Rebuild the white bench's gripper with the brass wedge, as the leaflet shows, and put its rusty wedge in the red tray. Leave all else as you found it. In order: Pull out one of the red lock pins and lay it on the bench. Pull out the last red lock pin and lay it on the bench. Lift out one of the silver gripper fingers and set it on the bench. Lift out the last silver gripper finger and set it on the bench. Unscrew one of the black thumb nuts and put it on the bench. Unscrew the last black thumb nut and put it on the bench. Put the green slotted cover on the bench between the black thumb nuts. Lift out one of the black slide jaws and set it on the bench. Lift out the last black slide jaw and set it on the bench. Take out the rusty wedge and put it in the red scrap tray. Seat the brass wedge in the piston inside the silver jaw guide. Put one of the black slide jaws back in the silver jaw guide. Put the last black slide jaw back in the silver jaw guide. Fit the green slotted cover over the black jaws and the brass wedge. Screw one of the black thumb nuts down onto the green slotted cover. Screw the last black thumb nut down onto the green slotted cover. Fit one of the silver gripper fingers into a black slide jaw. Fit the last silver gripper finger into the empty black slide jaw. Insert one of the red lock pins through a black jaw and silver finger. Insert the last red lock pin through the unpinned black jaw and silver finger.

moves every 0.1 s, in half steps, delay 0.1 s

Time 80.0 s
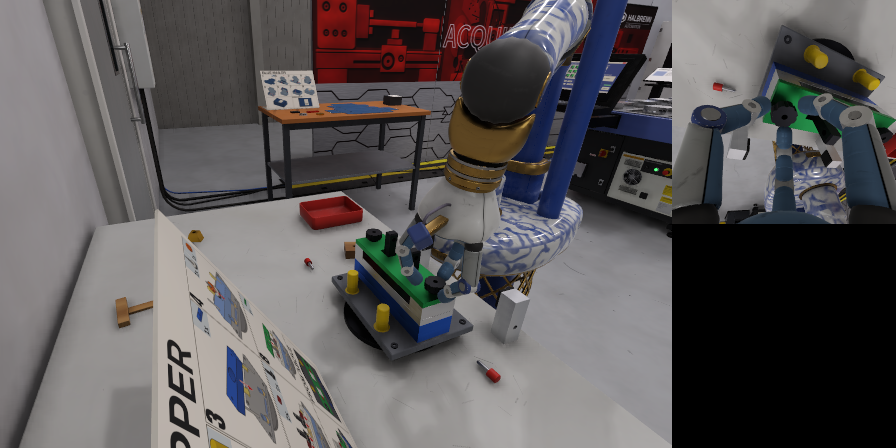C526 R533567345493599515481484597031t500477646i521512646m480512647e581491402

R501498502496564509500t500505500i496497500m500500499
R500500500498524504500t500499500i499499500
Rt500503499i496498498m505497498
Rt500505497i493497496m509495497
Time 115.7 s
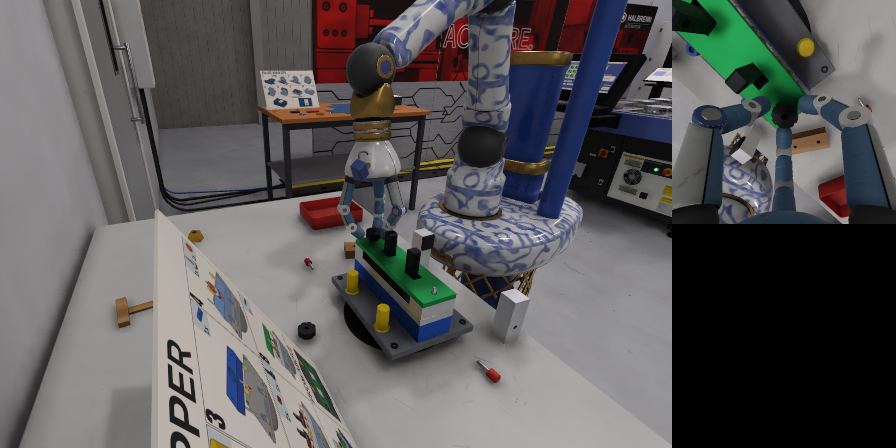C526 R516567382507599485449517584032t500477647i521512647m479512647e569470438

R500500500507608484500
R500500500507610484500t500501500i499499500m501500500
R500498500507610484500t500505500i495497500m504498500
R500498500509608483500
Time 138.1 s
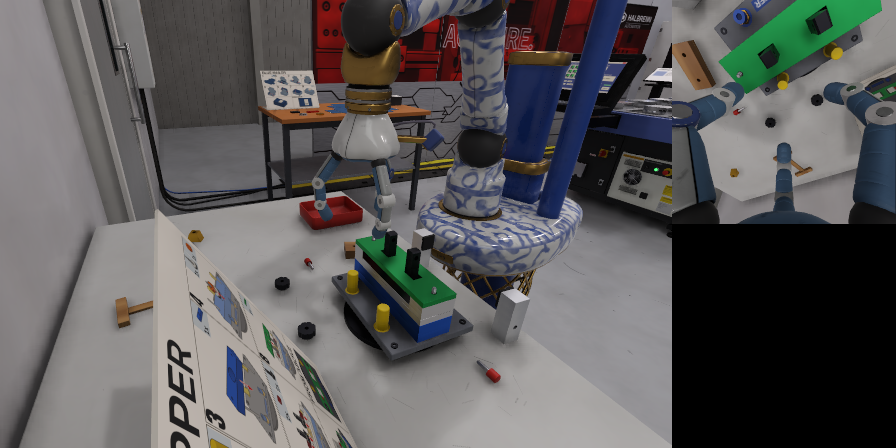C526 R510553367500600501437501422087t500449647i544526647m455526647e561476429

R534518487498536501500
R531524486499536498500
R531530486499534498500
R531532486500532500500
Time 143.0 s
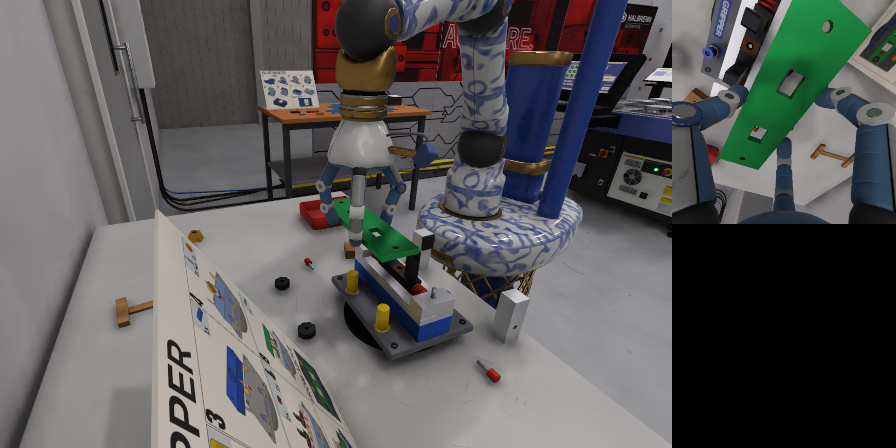C526 R502556363500600500409500458070t500454647i535521647m465521647e556482422

R412550507
R422568506
R433576504501500502500
R443574505
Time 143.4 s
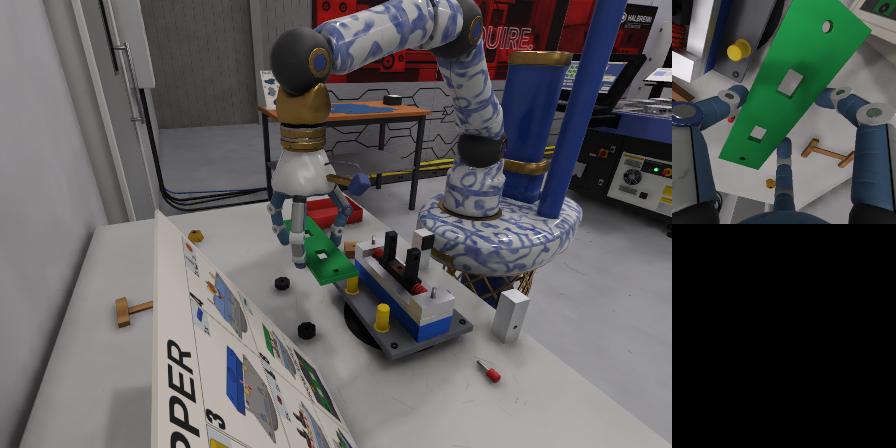C526 R487567364500600500409500458070t500454647i535521647m465521647e547490419

R463562503
R482546501
R496524500
hold
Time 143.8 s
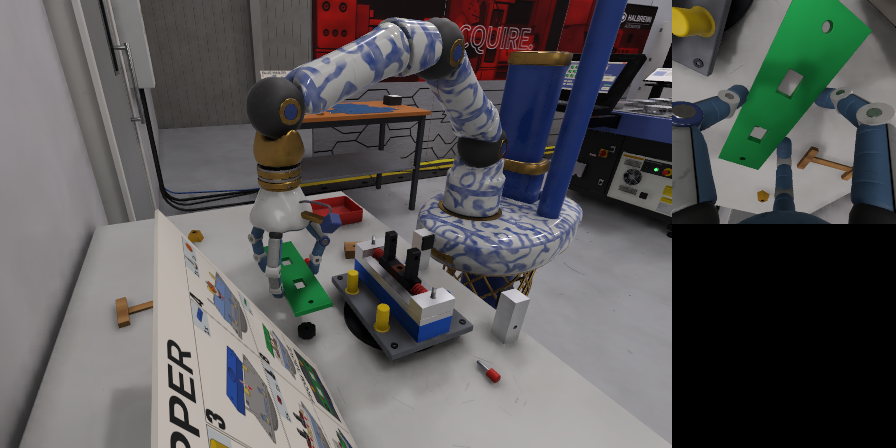C526 R479579364500600501409500458070t500454647i535521647m465521647e540498415

hold
hold
hold
R500498500
R500506500498500501500
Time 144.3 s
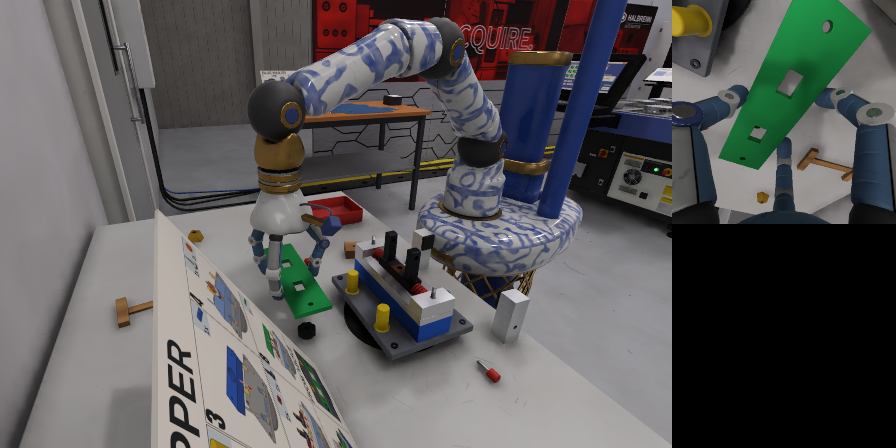C526 R480579364499600500409500458070t500454647i535521647m465521647e540498416

R500520500
R498528501499500503500
R498532501499500503500
R501532502
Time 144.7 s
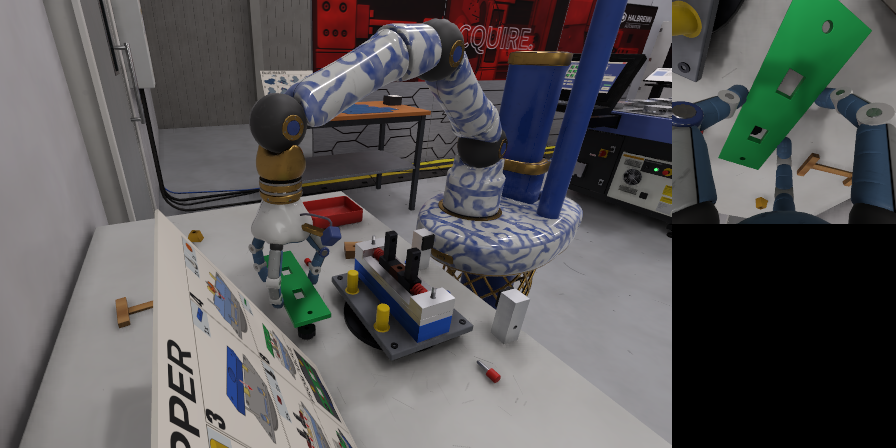C526 R479584364498600500409498458070t500454647i535521647m465521647e540498415

R503532501
R502528499
R500522500
R500512500
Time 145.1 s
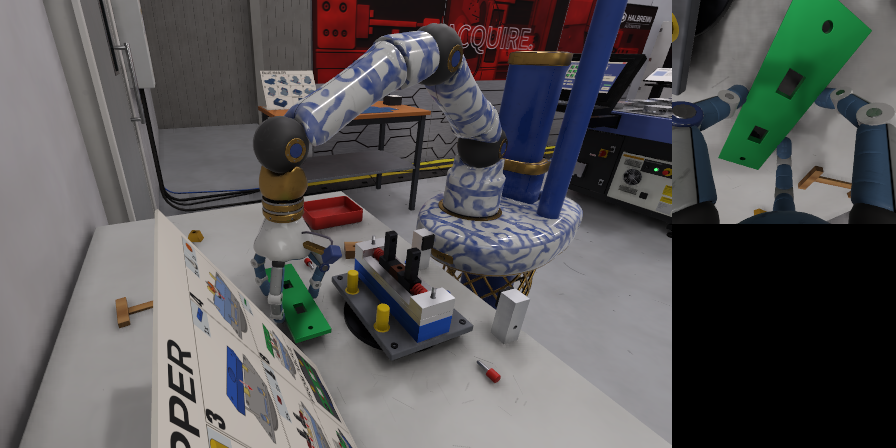C526 R479590364498600500409498458070t500454647i535521647m465521647e539500414

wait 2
R500500500t500507499i498495499m501496499
Rt500502500i500498500m500498500
Rt500499500i501500500m499500500
Rt500499500i502501500m499501500
Rt500499500i502501500m498501500
Rt500498500i503501500m497501500
Rt500494500i507503500m492503500
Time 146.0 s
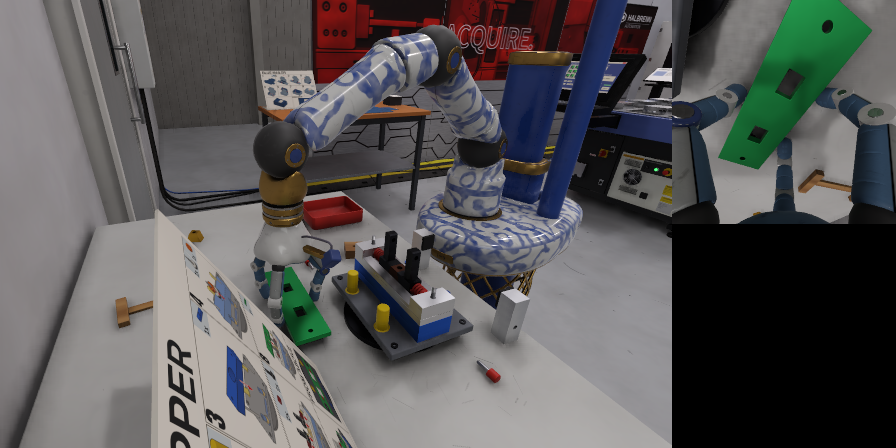C526 R479592364498600499409498458073t500451647i536522647m464522647e539501414

Rt500495500i508504500m493503500
Rt500499500i506503500
Rt500502500
Ri501500500
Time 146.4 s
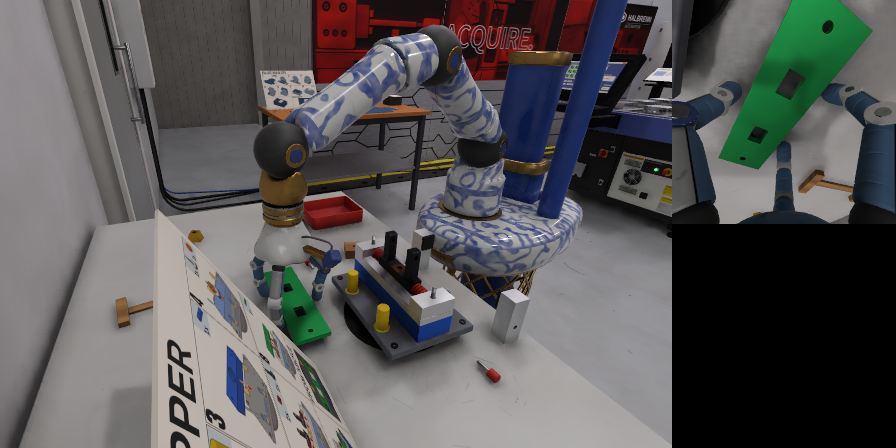C526 R479592364498600499409498458087t500448647i544526647m456525647e539501414

hold
R501498502
R501490502
R500482500
R500474500
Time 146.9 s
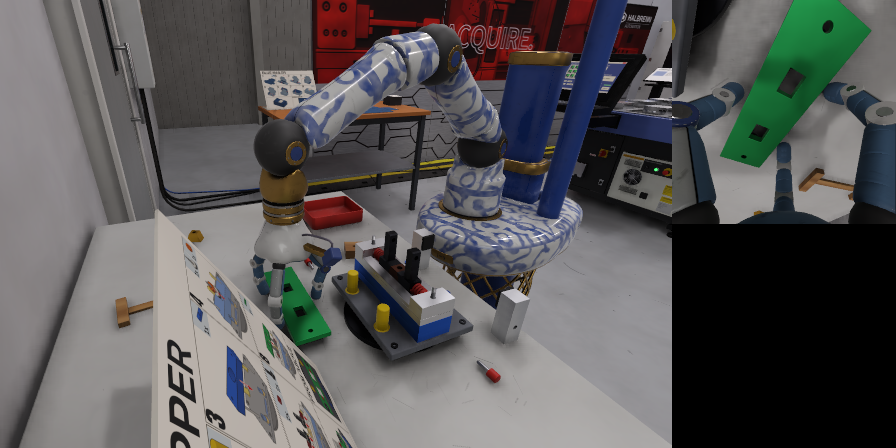C526 R479590365498600499409498458086t500448647i544526647m456525647e539500414

R500468500500498500500t500503500i498499500m502499500
R507456500500492500500t500508500i493496500m507496500
R515446503500484500500t500512500i490494500m510494500
R525438504500474500500t500512500i490494500m510494500
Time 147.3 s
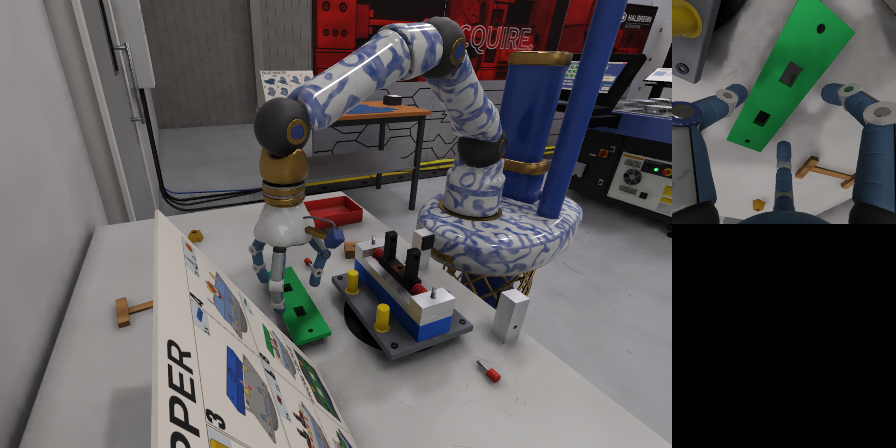C526 R480583365498600499411498455077t500454647i541524647m460523647e540497416

R531436505502466499500t500512500i490494500m510494500
R535436505501464497500t500513500i489494500m511494500
R534436503501464497500t500513500i489494500m511494500
R534440506502464499500t500506500i490495500m506497500
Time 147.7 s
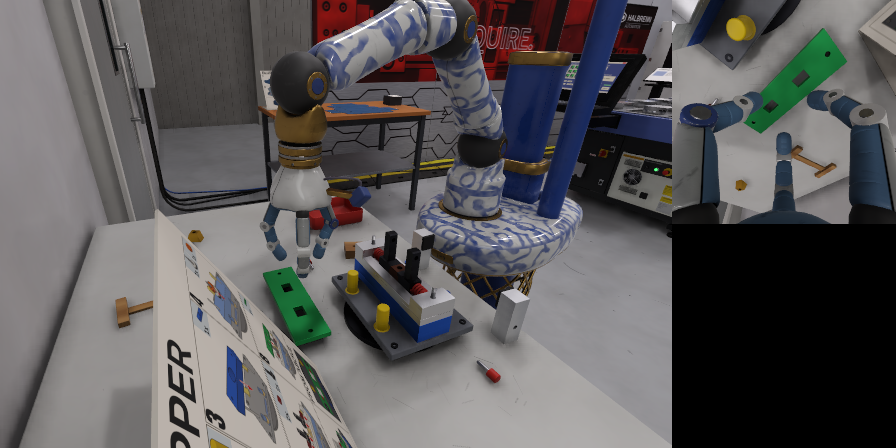C526 R487569366498600498424498435047t500470647i528516647m473516647e545490420

R535444505502462499500t500504500i495497500m505497500
R535448505502462499500t500503499i498498499m503498499
R534452506501462497500t500507497i495497497m507496497
R533462504501464497500t500501500i499499500m501499500
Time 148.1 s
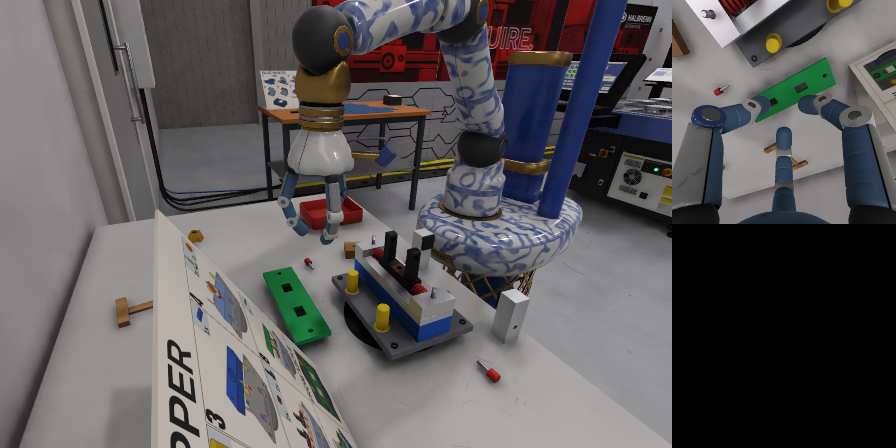C526 R495556367499600499448498414030t500478646i520512646m480512646e551482426

R533472504502464499500m500500501
R533484504502466499500
R531494505502468499500
R531498505502466499500
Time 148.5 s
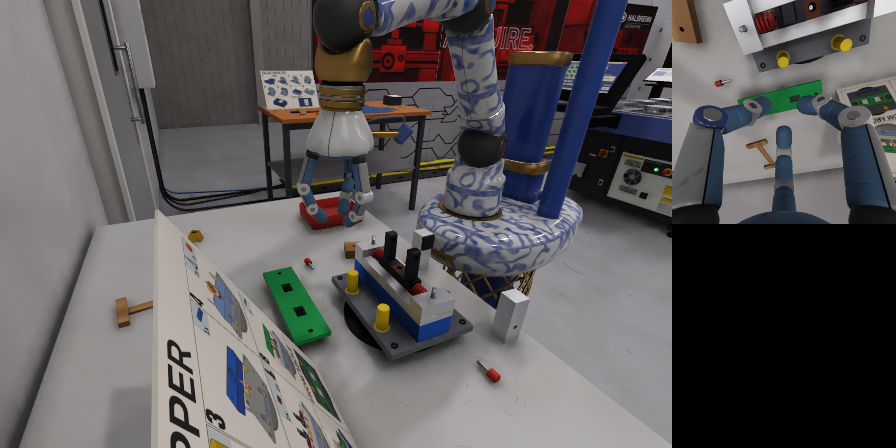C526 R501552368499600499469499405031t500477647i521512647m480512647e554479429

R533498504500464500500
R534498503499464498500
R535500505502464499500
R535500505502464499500
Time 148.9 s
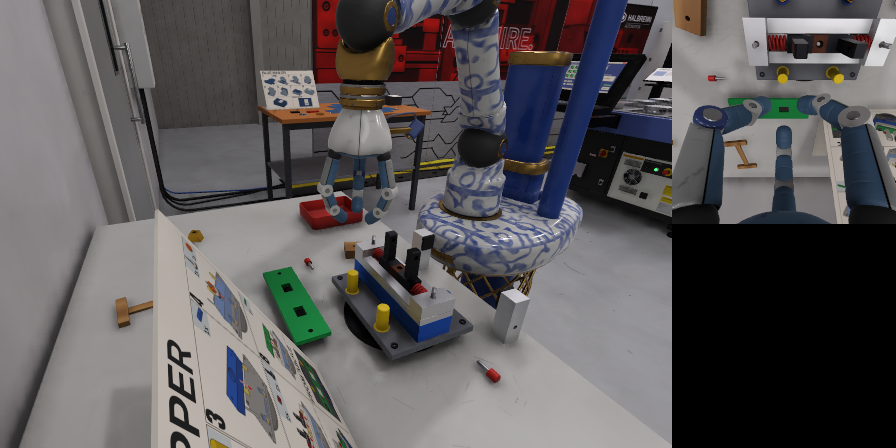C526 R508552369500600499494499400031t500477647i521512647m480512647e558476432

R535500505502462499500
R535500505500462500500
R534502503502464499500
R533502504502466499500
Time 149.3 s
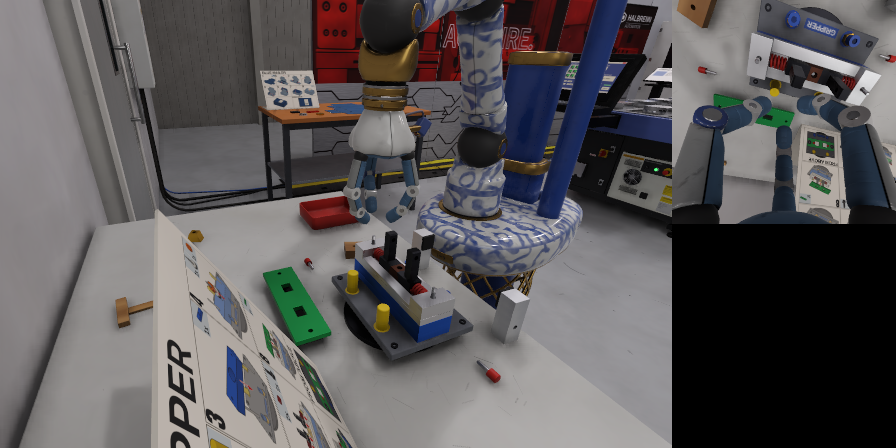C526 R516553370499600500522500402031t500477647i521512647m480512647e561474435

R530506504502468499500
R521514504499476498500
R513520502499486498500
R504516502
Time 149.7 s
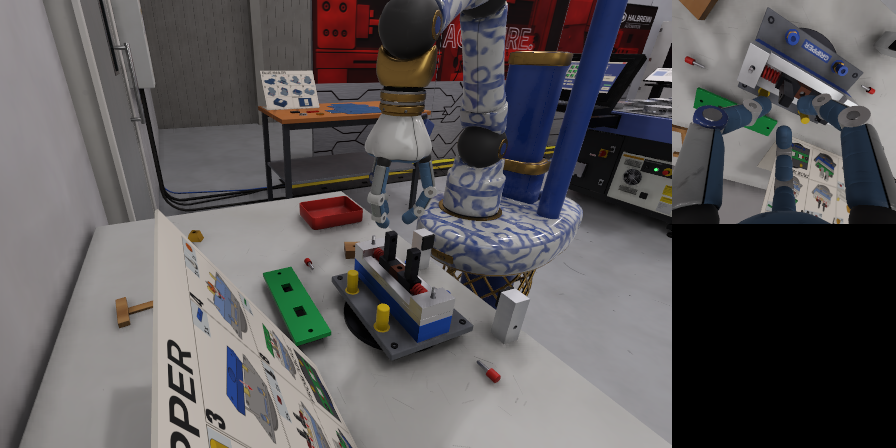C526 R521555371500600500541500409031t500477647i521512647m480512647e563472437

hold
R501500502500500500500
R500498500
hold
hold
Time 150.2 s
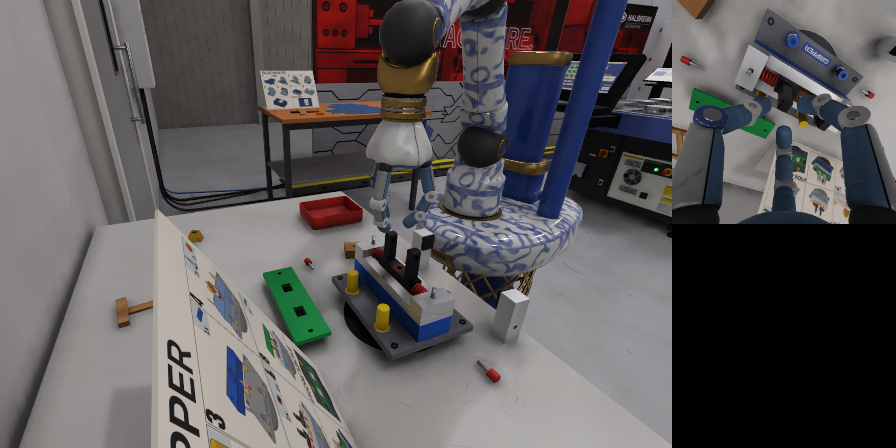C526 R521556371500600500542500409031t500477647i521512647m480512647e563472437

R500506500
R500514500
R500528500
R500538500
R500538500
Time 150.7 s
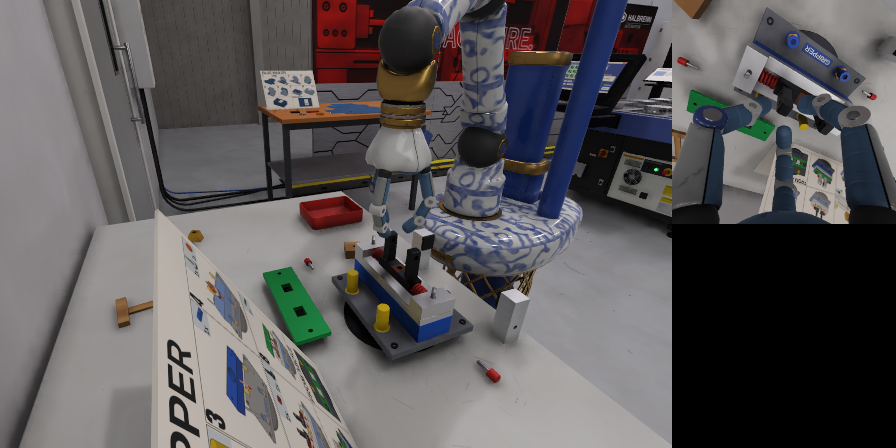C526 R521559371500600500542500409031t500477647i521512647m480512647e563473436

R500532500
R500518500
hold
hold
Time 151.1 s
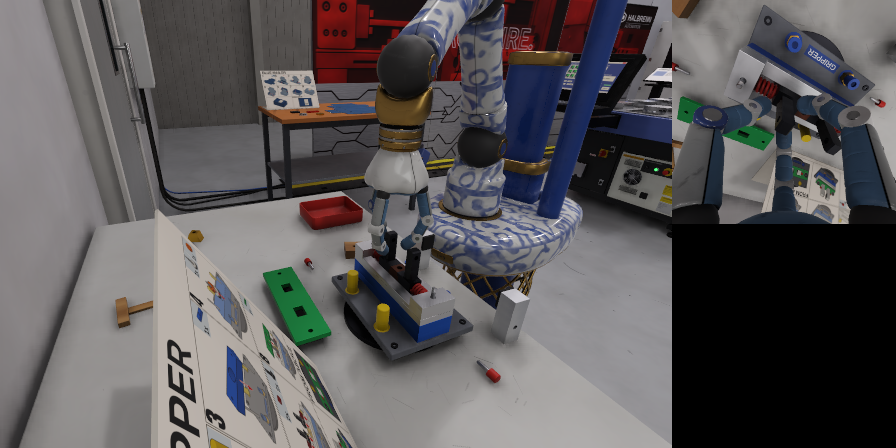C526 R521566371500600500542500409031t500477647i521512647m480512647e561474435

Rt500503500i497499500m503499500
Rt500505500i495498500m505497500
Rt500506500i495497500
Rt500505500i495497500m505497500
Rt500505500i495497500m505497500
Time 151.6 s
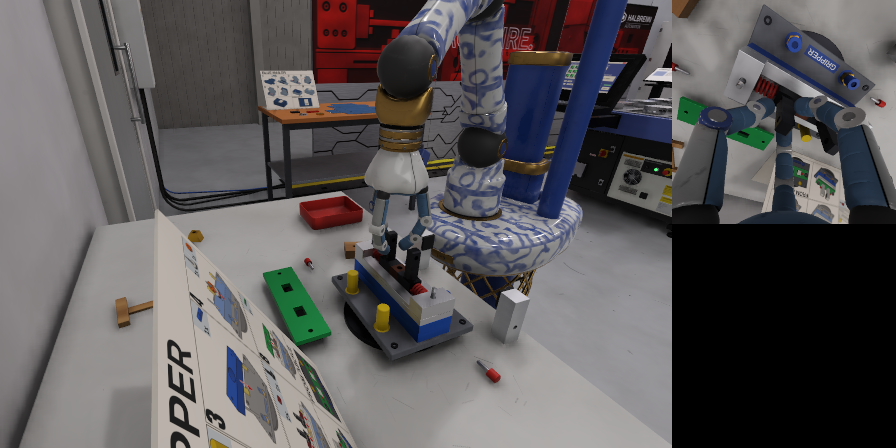C526 R521566371500600500542500409022t500482647i517510647m484510647e561474435

Rt500505500i495497500m505497500
Rt500505500i497498500m501499500
Rt500506500i500500499
Rt500503498i494497497m506497497
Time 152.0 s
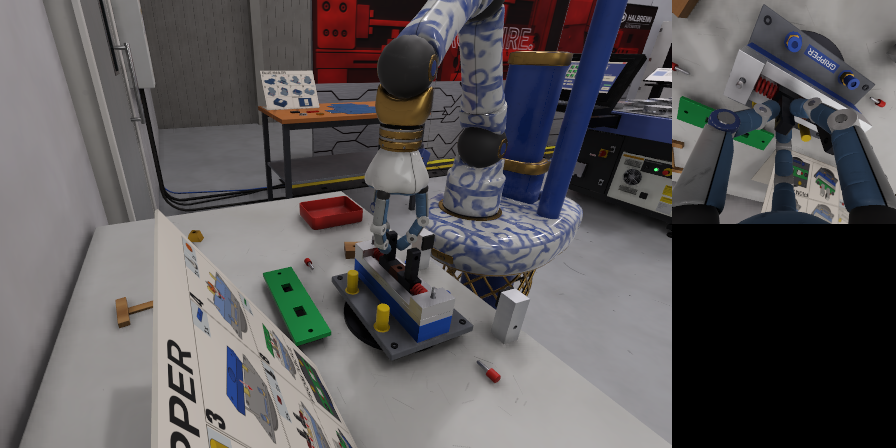C526 R521566371500600500542500409014t500487647i514508648m486508648e561474435

Rt500504497i491495495m510495495
hold
Ri492497496m508497496
Ri492498497
hold
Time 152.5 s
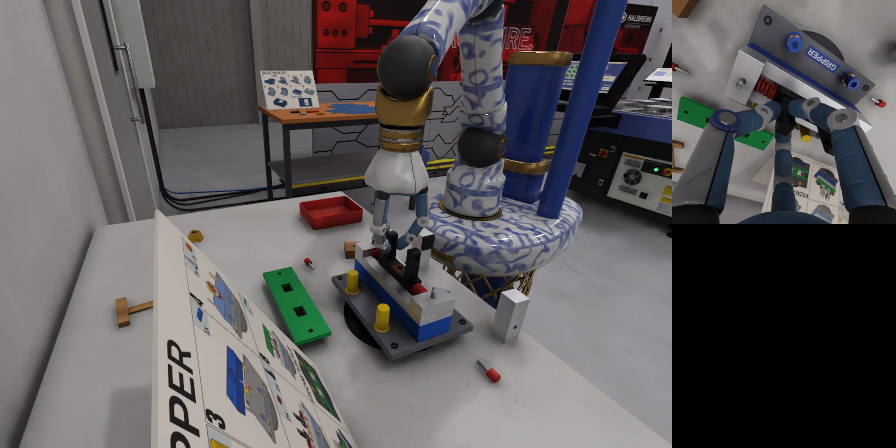C526 R521566371500600500542500409011t500488646i513507647m487507647e561474435

hold
R501490502
R501478502
R500468500
R497462502
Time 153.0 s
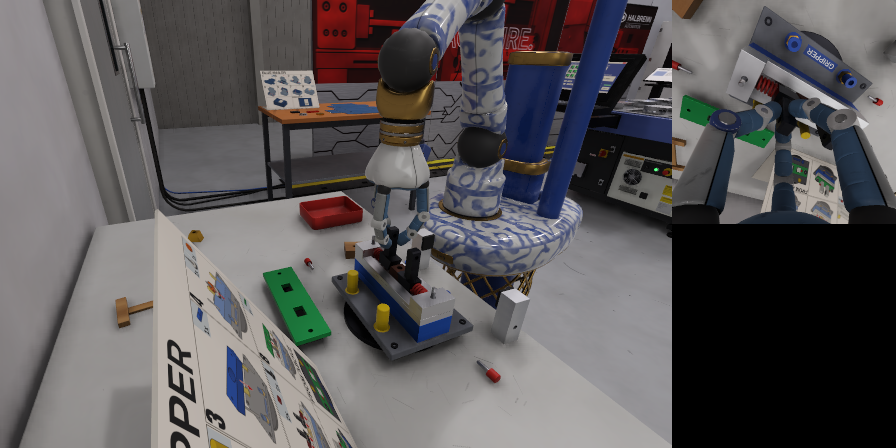C526 R522562371500600500542500409011t500489646i513507647m487507647e562473436

R487452514t500504498i491497496m510497496
R477444532
R461444552
R448454567m509497496
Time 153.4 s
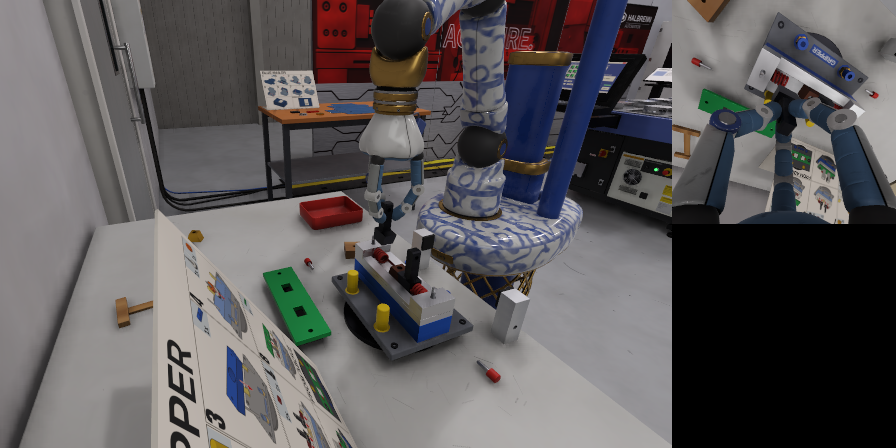C526 R517552377500600499542500409011t500489646i513507647m487507647e564471441

R446496570
R452540565
R461576552
R468592544
